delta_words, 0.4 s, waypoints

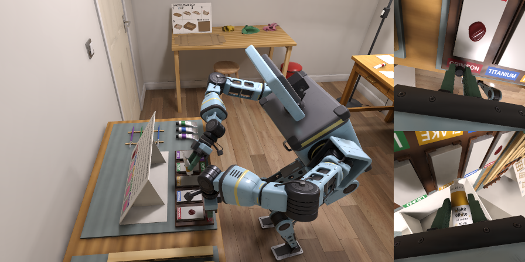R -46 864 820, -58 58 -57, 37 -43 -82, 34. L 41 924 624, 1 100 0, -6 0 100, 17. Base. Camera 972, -1 63 78, 100 1 0

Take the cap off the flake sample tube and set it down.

R right 0 tipaway 0 close 1 L left 2 down 9 near 3 ccw 1 close 2
